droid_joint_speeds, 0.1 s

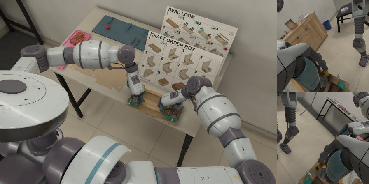R joints 72 58 -73 105 106 -69 -73, 545 -205 900, -1 0 -100, -35 94 0, 13, tips 23 42 153, 34 77 155, 8 74 153. L joints 75 34 -76 101 98 -74 -66, 538 -14 900, 0 0 -100, 58 82 0, 11, tips 21 -42 152, 35 -78 155, 9 -68 151. Torso joints 526. Base. Camera -41 -398 2068, 45 28 -85, 47 -88 -5

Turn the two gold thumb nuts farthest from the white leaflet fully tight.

[0.00, 0.00, 0.00, -0.01, 0.00, 0.00, 0.00, 1.00, -0.001, 0.011, -0.001, -0.009, -0.013, -0.004, 0.000, -0.009, 0.000, 0.01, -0.02, 0.00, -0.04, 0.04, -0.06, -0.10, 1.00, 0.000, 0.000, 0.000, 0.000, 0.000, 0.000, 0.000, 0.000, 0.000, 0.000, 0.000, 0.000, 0.00]
